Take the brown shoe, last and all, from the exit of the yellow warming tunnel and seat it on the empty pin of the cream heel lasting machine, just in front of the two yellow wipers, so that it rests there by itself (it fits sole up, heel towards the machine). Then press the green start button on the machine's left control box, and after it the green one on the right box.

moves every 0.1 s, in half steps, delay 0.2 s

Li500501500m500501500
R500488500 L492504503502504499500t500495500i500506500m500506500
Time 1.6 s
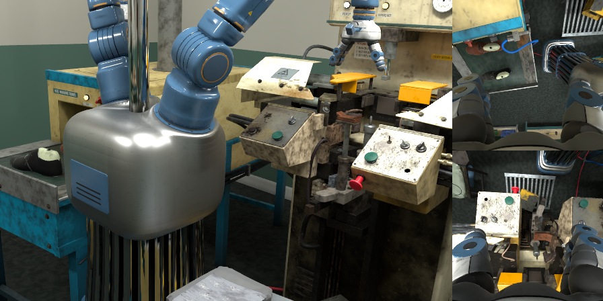C516 R594527593500600500426500567115t500428616i515570617m485570617e537458543 L407523687500600500574500433115t500572616i515429617m485429617e399446614

R500468500 L482512510504512501500t500488500i500512500m500512500
R498456501 L466524518508522499500t500491502i500502501m500502501
R498454501 L451532525513530500500t500488503i500509502m500509502
R499466498500508500500 L444536527515534499500t500500499i500502499m500502499
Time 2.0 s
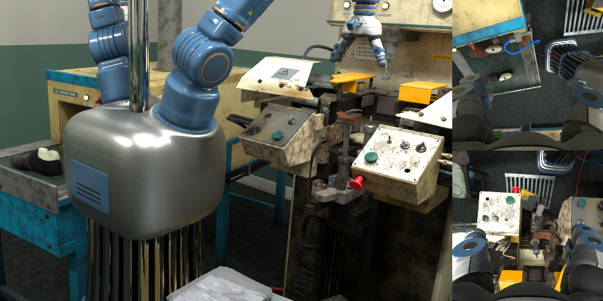C516 R594523593500600500426500567115t500428616i515570617m485570617e536458543 L404525689500600502569502428106t500565617i515437618m485437618e398446614

R499484498500522500500 L444538529515534499500t500499499i500502499m500502499
R500496500500540500500 L444540529513534500500i500500498m500500498
R501500502500556500500 L444538529513536502500i500500499m500500499
R500500500500566500500 L442538530515536501500t500489501i500510501m500510501
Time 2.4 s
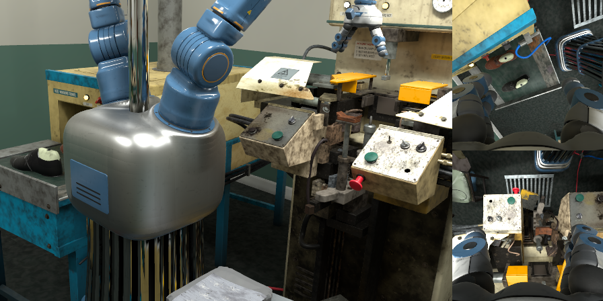C516 R594517592500600500434500575115t500428616i515570617m485570617e535457543 L392533695502599512550509414099t500561617i515440618m485440618e398447617

R499500498500568500500 L442538530515534499500t500499499i500502500m500502500
R499500498500568500500 L444538529515536499500t500495501i500505501m500505501
R498500501500566500500 L444538529515536499500t500504499i500497499m500497499
R498500501500566500500 L444538529515536499500
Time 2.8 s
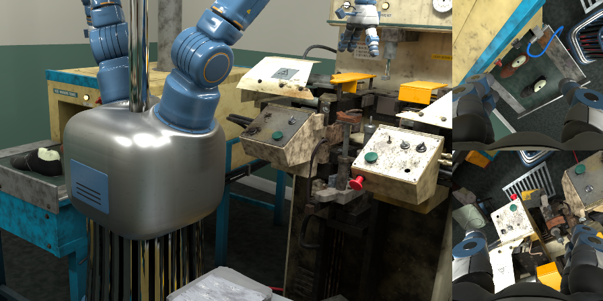C516 R594517593500600500478500597115t500428616i515570617m485570617e534457544 L380542701507598521525518405090t500556617i515444618m485444618e397450624

R499500498500568500500 L442538530515536501500
R500498500500568500500 L444538529515536501500
R500500500500566500500 L444538527515536499500
R499500498500566500500 L444540529515536499500
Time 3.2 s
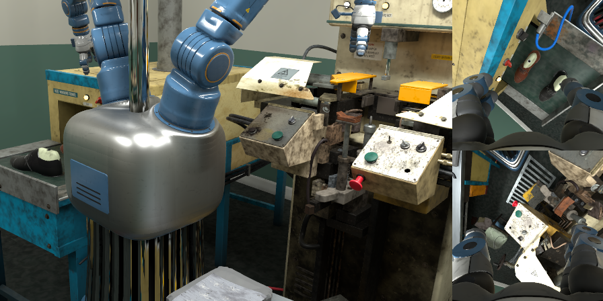C516 R594517593500600500528500596115t500428616i515570617m485570617e533456545 L368551708513595528500529404095t500559616i515442617m485442617e393457634

R497500499500568500500 L444540529515536499500
R500498500500568500500 L444538529515536499500
R500498500500566500500 L444538529515536501500
R500500500500566500500 L444538529515534501500
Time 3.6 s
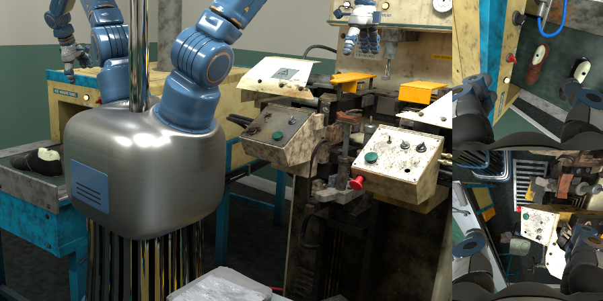C516 R594517593500600500572500570115t500428616i515570617m485570617e532456546 L355559714523592533475539411096t500560616i515441617m485441617e384468642

R500500500500568500500 L444538529515534499500
R499500498500560500500 L451534525513530500500
R499498498500544500500 L462526519511522501500
R500498500500526500500 L479514511506514500500
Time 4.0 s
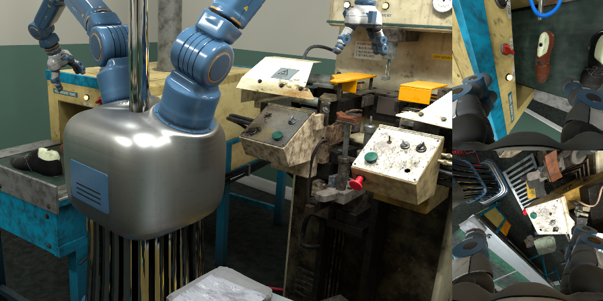C516 R594517593500600500596500527115t500428616i515570617m485570617e531456548 L343568720532588536453547425096t500560616i515441617m485441617e373484648

R502500499
R502500499500502500500 L500500500
hold
hold
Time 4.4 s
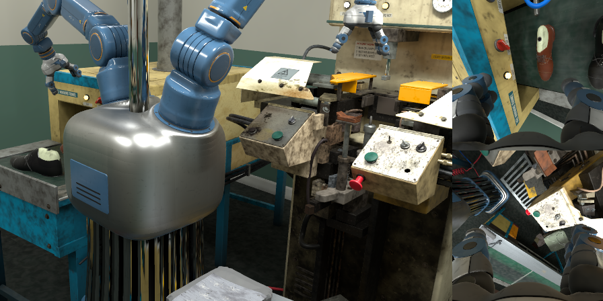C516 R594517593500600500599500510115t500428616i515570617m485570617e531456549 L339571722535586536447550432096t500560616i515441617m485441617e368494650

R497504499 L500502500
R497514499e497512499 L500512500e499512498
R500526500e497526499 L502526499e499528498
R500538500e498538501 L499540498e500538500
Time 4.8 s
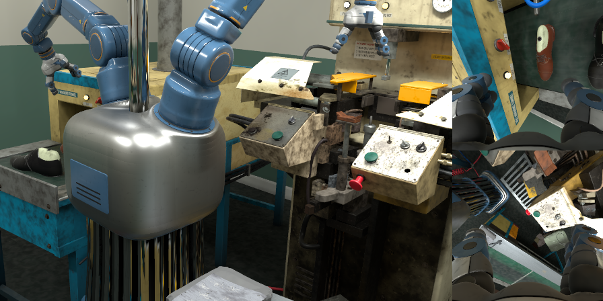C516 R594518593500600500599500510115t500428616i515570617m485570617e531456549 L339571722535586536447550432096t500560616i515441617m485441617e368494650

R500546500e500540500 L500546500e498544501
R500550500e500540500 L500550500e498546501
R500540500e499538498 L497542499e500540500
R500536500e497536499 L497536499e500538500
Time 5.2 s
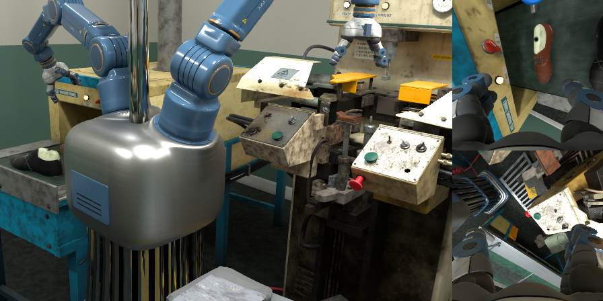C516 R594527593500600500599500510115t500428616i515570617m485570617e531463549 L340581723535587536447550432096t500560616i515441617m485441617e368502650

R499534498e497536499 L500534500e500536500
R499538498e497538499 L500538500e500538500
R500538500e499538498 L500540500e500540500
R500536500e499538498 L499536498e500538500
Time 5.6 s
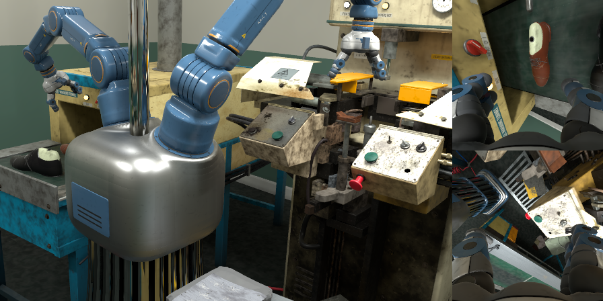C516 R594536593500600500599500510115t500428616i515570617m485570617e531471549 L339589722535587536447550432096t500560616i515441617m485441617e368510650

R500536500e497538499 L499536498e500536500
R500536500e497538499 L500536500e500538500
R500538500e497538499 L500538500e500538500
R500536500e497538499 L500536500e500538500
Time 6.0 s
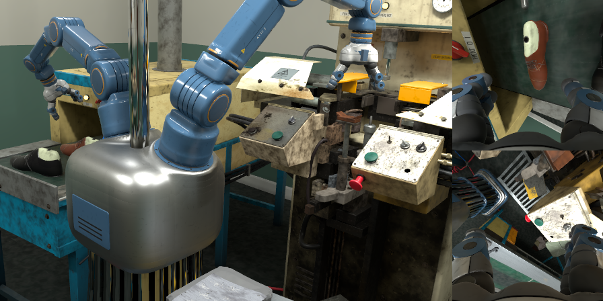C516 R594544593500600500599500510115t500428616i515570617m485570617e531480549 L339598722535587536447550432096t500560616i515441617m485441617e368519650

R499538498e497538499 L500538500e500538500
R499534498e497538499 L500534500e500536500
R500524500e497538499 L499524498e501532497
R500510500e497522499 L499510498
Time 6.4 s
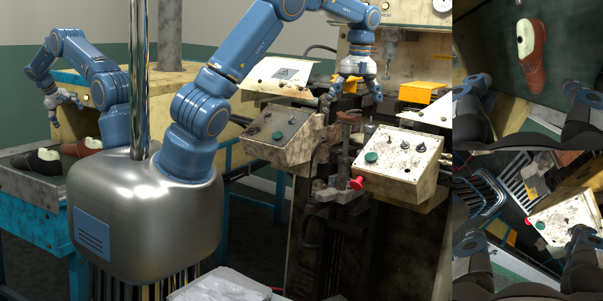C516 R594553593500600500599500510115t500428616i515570617m485570617e531488549 L339606722535587536447550432096t500560616i515441617m485441617e368527650

hold
hold
hold
hold
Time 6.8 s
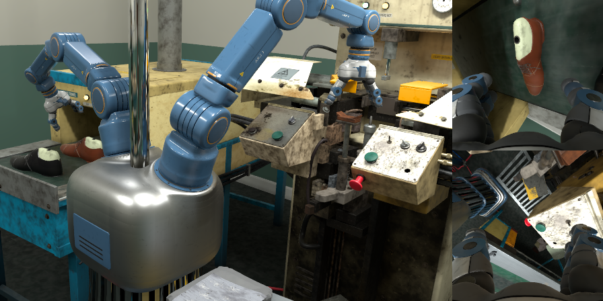C516 R594554593500600500599500510115t500428616i515570617m485570617e531493549 L339608722535587536447550432096t500560616i515441617m485441617e368531650

L507520508501498502500t500499500i500502500m500502500
L516540518503498503500t500494500i500505500m500505500
L527564531506496506500t500490500i500505500m500505500
L534582539507494508500t500496499i500506500m500506500
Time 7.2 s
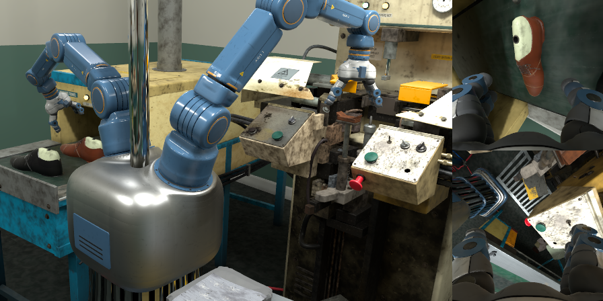C516 R594555592500600500599500510115t500428616i515570617m485570617e531493549 L340611723534587537447550431095t500559616i515442617m485442617e368531650

L537588540507494508500t500496499i500506500m500506500
L537586540507494508500t500497500i500506500m500506500
L531582536504496507500t500496500i500503500m500503500
L525572532504498505500t500490500i500507500m500507500
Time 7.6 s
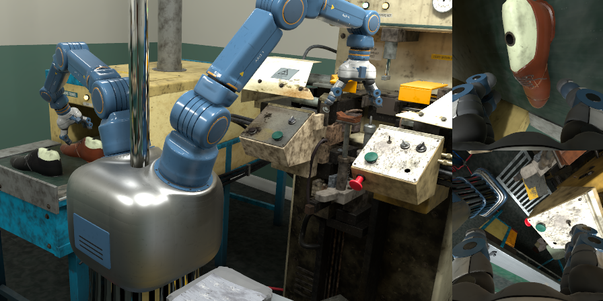C516 R594555593500600500599500510115t500428616i515570617m485570617e531493549 L348628732528586542447550432082t500553616i515448617m485448617e370539655

L516554524t500497500i500503500m500503500
L510534516501498502500t500501500i500501500m500501500
L504516507
hold
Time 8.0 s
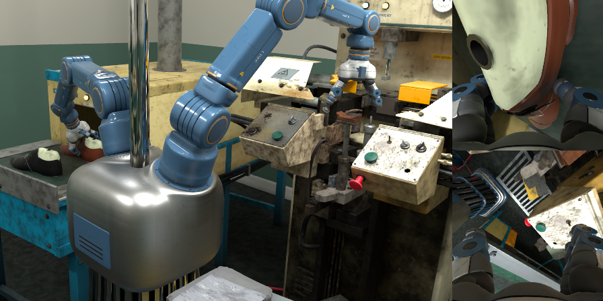C516 R594555593500600500599500510115t500428616i515570617m485570617e531493549 L352642738524586544446550432072t500547616i515453617m485453617e373551659

Lt500501500
hold
hold
L499500509502508499500
L496500518502516499500
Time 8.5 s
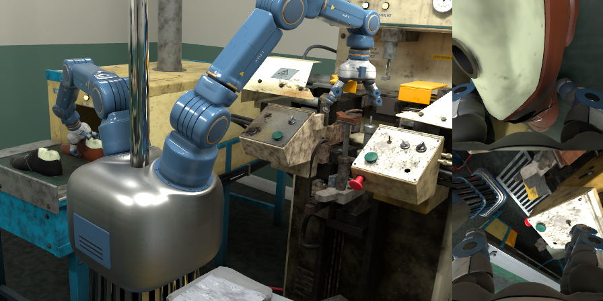C516 R594555593500600500599500510115t500428616i515570617m485570617e531493549 L353644739524587544446549432076t500551616i515452617m485452617e373553660

L495498523502520499500t500499500
L496498525502520499500
L497498518502512499500t500496501
Lt500495501
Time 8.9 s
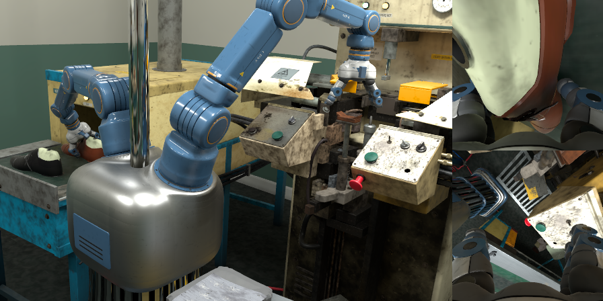C516 R594555592500600500599500510115t500428616i515570617m485570617e531493549 L352643741528586542441550437079t500553615i515452617m485452617e373560661

L501500504502502499500t500495501
Lt500495500
Lt500495500
L503498503t500495500
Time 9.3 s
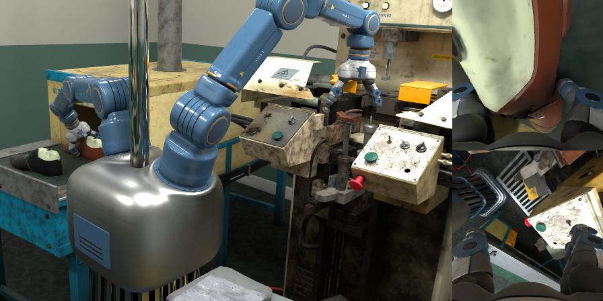C516 R594555593500600500599500510115t500428616i515570617m485570617e531493549 L352643743530586540437550440078t500552616i515452617m485452617e374568661

R500500500
hold
hold
hold
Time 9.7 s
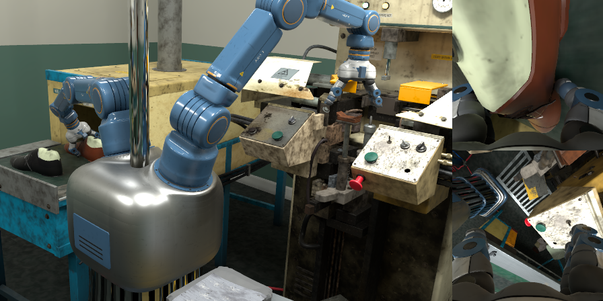C516 R594555593500600500599500510115t500428616i515570617m485570617e531493549 L352644743530586541437550440076t500550616i515452617m485452617e374568661

hold
hold
hold
Lt500498500
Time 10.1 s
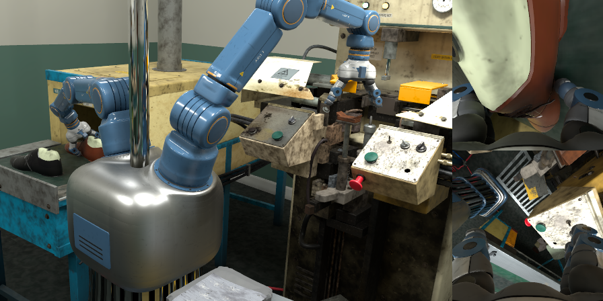C516 R594555593500600500599500510115t500428616i515570617m485570617e531493549 L352643743531586541437550441075t500549616i515452617m485452617e374568661

Lt500499500i500505500m500505500
Lt500501500
Li500505500m500505500
Li500501500m500505500
Lm500505500
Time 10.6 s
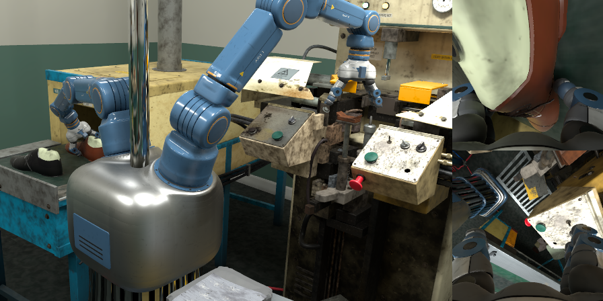C516 R594555593500600500599500510115t500428616i515570617m485570617e531493549 L352643743531586541437551441072t500548616i515454617m485454617e374568661

Li500499500m500505500
Lm500505500
Lt500496500i500504500m500503500
Lt500485498i500512499m500510498
Lt500476495i500519497m500517496
L497500499500496500500t500475493i500520495m500520494
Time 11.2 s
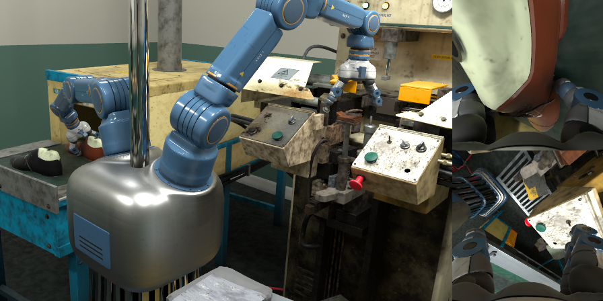C516 R594555593500600500599500510115t500428616i515570617m485570617e531493549 L352643743531586541437551441069t500549616i515455617m485460617e374568661

L497500499499490498500t500475492i500523494m500523493
L499500496499480496500t500476492i500524493m500524492
L497502492499472496500t500479493
L495504491496466495500t500481494m499523492
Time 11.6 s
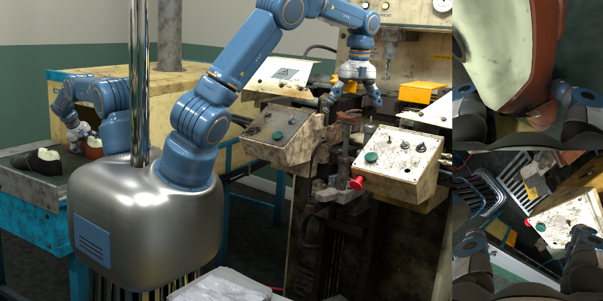C516 R594555593500600500599500510115t500428616i515570617m485570617e531493549 L352643743529586541440550438057t500540615i515459617m485462617e374566661

L495506491496462493500i497518495m498523492
L494508489496462493500
L496508487496460493500i494514496m493524491
L496508487497460491500
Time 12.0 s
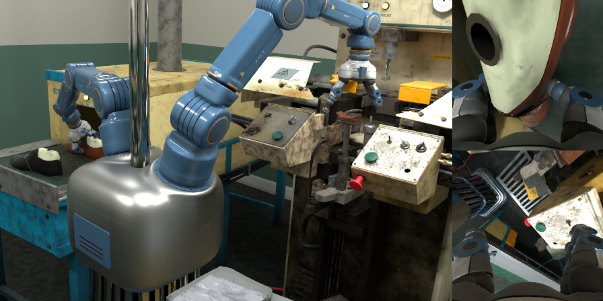C516 R594555593500600500599500510115t500428616i515570617m485570617e531493549 L352642743521586546456551426049t500536614i519466616m489463617e375556661

L496508487496458487500
L494508489497458484500
L494508489497460484500t500484495i493513496m490524491
L494508489497460484500
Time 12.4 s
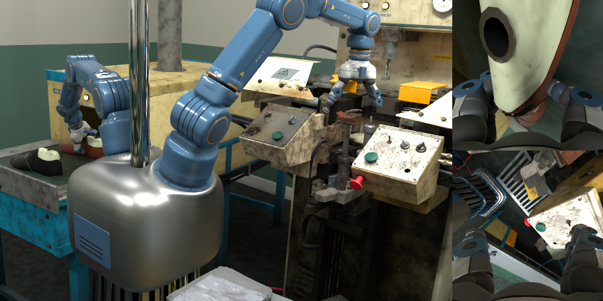C516 R594555593500600500599500510115t500428616i515570617m485570617e531493549 L351642741513586549479551417049t500536614i519467616m491463617e376549661

L494508489499460484500
L494508487499460484500
L494510487499458484500
L492510488503458482500
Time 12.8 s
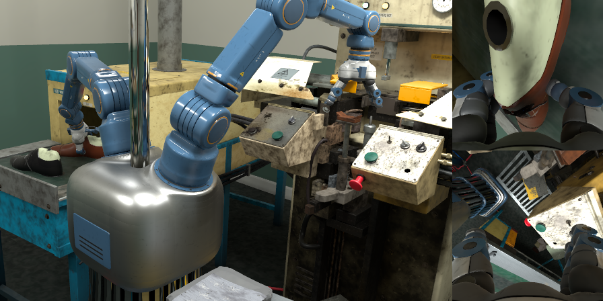C516 R594555593500600500599500510115t500428616i515570617m485570617e531493549 L350642741506585552506552415049t500536614i518466617m489463616e376546661

L492508488505460484500
L492508488505462484500
L490508489505462484500i497515494m491524492
L490508489508460485500
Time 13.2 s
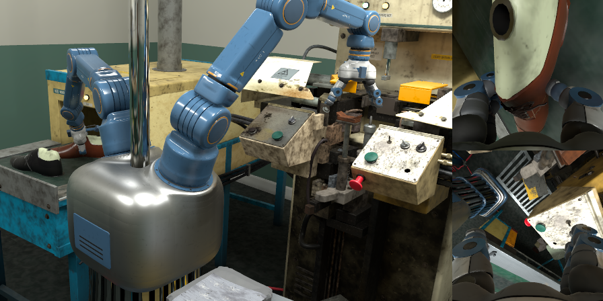C516 R594555593500600500599500510115t500428616i515570617m485570617e531493549 L349642739499584555532552421049t500536614i517466617m488463616e376543660

L490508489508460485500
L492510488508460485500
L492512488508460487500
L492510490509460489500m490525491e431528451
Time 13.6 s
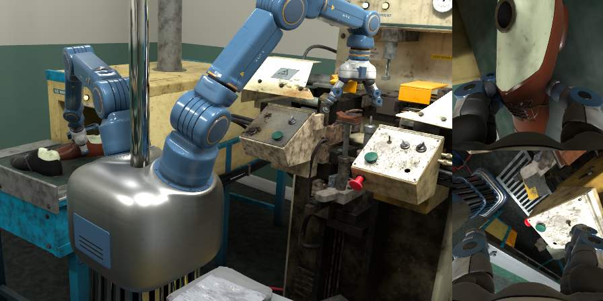C516 R594555593500600500599500510115t500428616i515570617m485570617e531493549 L347642738492581557555552435049t500536614i516466617m488463617e374542658

L492510494509460490500e433538451
L489508497509458490500e452538463
L490508501510458492500e470538480
L492506503511458494500
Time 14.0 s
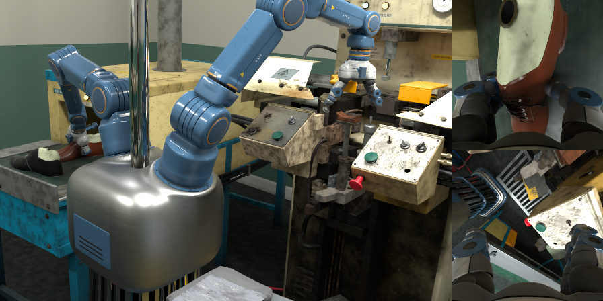C516 R594555592500600500599500510115t500428616i515570617m485570617e531493549 L346643737481579558573551454049t500535614i517466617m488462617e364545651

L494506502511460494500t500486496m489525490
L497508503511464494500
L501506502509470495500
L503506501507480496500
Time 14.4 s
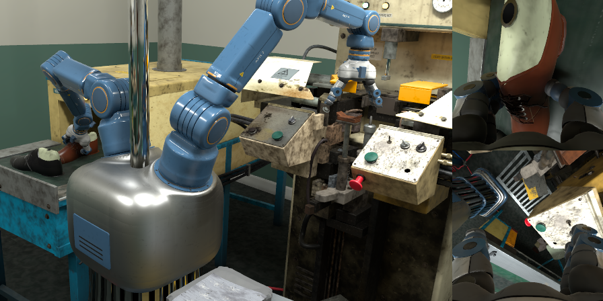C516 R594555593500600500599500510115t500428616i515570617m485570617e531493549 L343643737467577555583551478049t500535614i516465617m487462617e361550649

L503506503507488496500
hold
L505506503504494499500
hold
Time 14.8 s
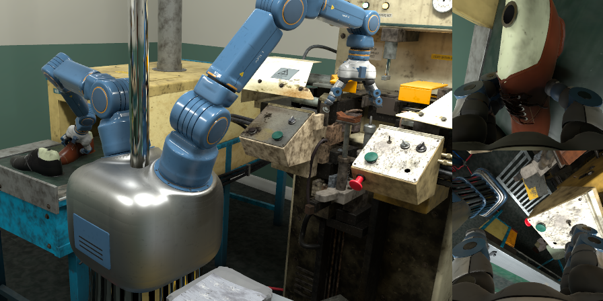C516 R594555593500600500599500510115t500428616i515570617m485570617e531493549 L342643737461576553586550490049t500535614i515465617m486463617e361551650

Li500516493
Lt500492498i500509497m498513496
Lt500499500i501500500m501500500
L506506498t500501500i501499500m501499500
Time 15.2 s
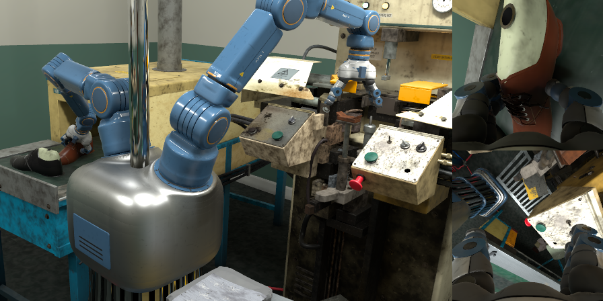C516 R594555593500600500599500510115t500428616i515570617m485570617e531493549 L343642737461576553586551491049t500536614i514465617m485463617e361551650

Lt500502500i501499500m500499500
L504504499503500495500t500503500i500500499m499500500
L502504499503504491500t500503500i500500499m499500500
L502506499504508486500t500510501i500492499m499494500
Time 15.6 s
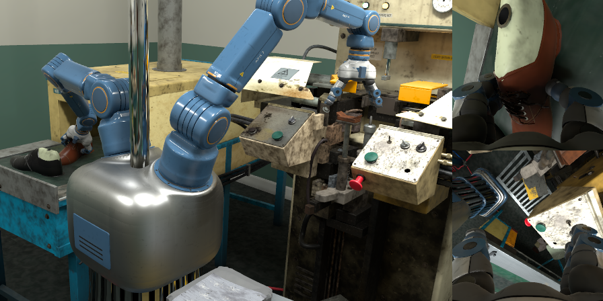C516 R594555593500600500599500510115t500428616i515570617m485570617e531493549 L343643737460575553586550493054t500537614i515461618m486459617e361551650

L500506500506512479500t500518501i500485499m499487500
L498506501506514475500t500515501i500483499m499485499
L498504501506514475500t500509501i500489500m499489500e493496492
L499504503505512477500i500496500m500497500e484514484
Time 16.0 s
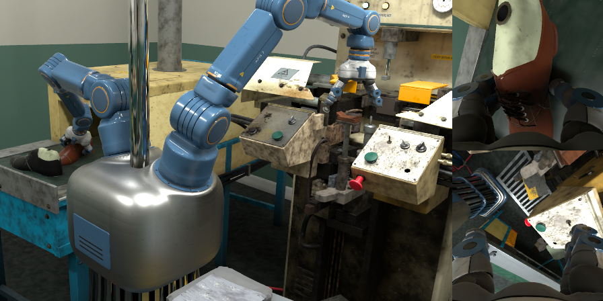C516 R594555593500600500599500510115t500428616i515570617m485570617e531493549 L343644737471577557590542489068t500545615i515455617m485454617e359551647

L497500503506512481500t500501500i500501500m500501500e461544458
L496502499504510482500m500503500
L493502498504512480500
L496502501507516477500
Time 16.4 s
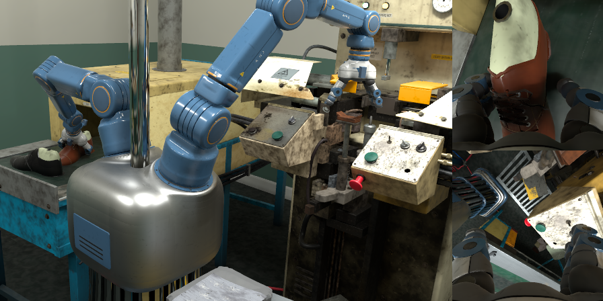C516 R594555593500600500599501510115t500428616i515570617m485570617e531493549 L343644738490578562595526482086t500554616i515446617m485445617e354555643

L492506503509516476500
L489512504506516475500
L489514504506514479500
L492514503506510485500
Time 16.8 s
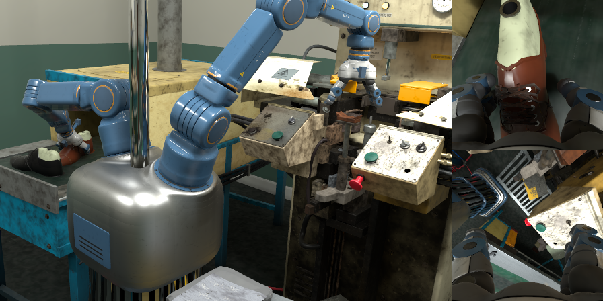C516 R594555593500600500599500510115t500428616i515570617m485570617e531493549 L341645738509575565596511473085t500554616i515447617m485447617e348573633

L494508502503506491500
hold
hold
hold
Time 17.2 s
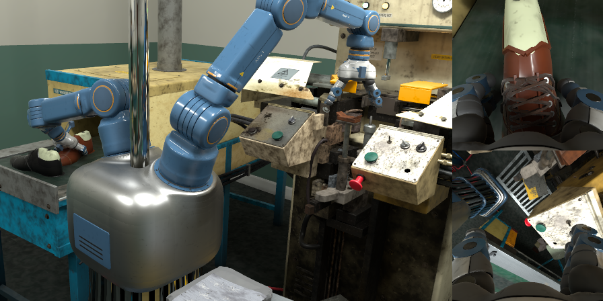C516 R594555593500600500599500510115t500428616i515570617m485570617e531493549 L339648738524571566594500466084t500554616i515447617m485447617e352585633

Lt500496500i500504500m500504500
Lt500495500i500506500m500506500
Lt500495500
Lt500495500i500506500m499506500
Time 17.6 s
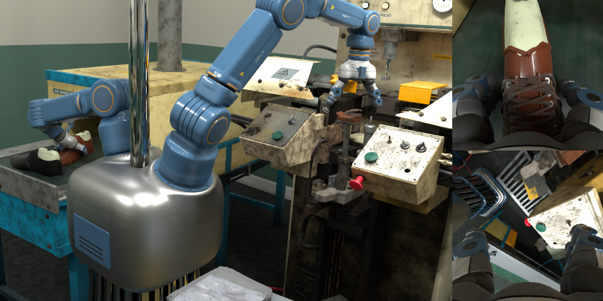C516 R594555593500600500599500510115t500428616i515570617m485570617e531493549 L339648738524571566594500466084t500553616i515447617m485447617e352585634

Lt500495500i500506500m499506500
Lt500495500i500506500
L499500498t500499500i500505500m499505500
Lt500501500i500505500m499505500
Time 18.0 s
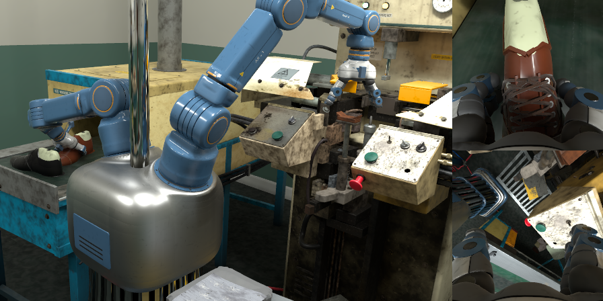C516 R594555593500600500599500510115t500428616i515570617m485570617e531493549 L339648738524571566594500466072t500548616i515454617m485453617e352585634

Lt500501500i500505500m499505500
L500500500i500505500m499505500
Li500505500m499505500
Li500504500m499505500
Li500500501m499500500
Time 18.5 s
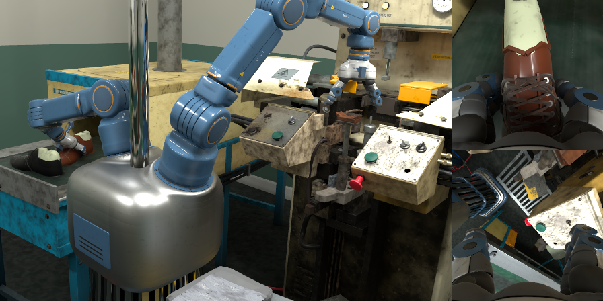C516 R594555593500600500599500510115t500428616i515570617m485570617e531493549 L339648738524571566594500466066t500548616i515461617m485458617e352585634

Lt500489499i500507499m499507499
Lt500479496i500514496m499514497
Lt500473492i500519493m499520494
L500496500t500475493i500519494
L499484498t500475492i500521493m499522494
L499466498500500500500i500522493m499522494
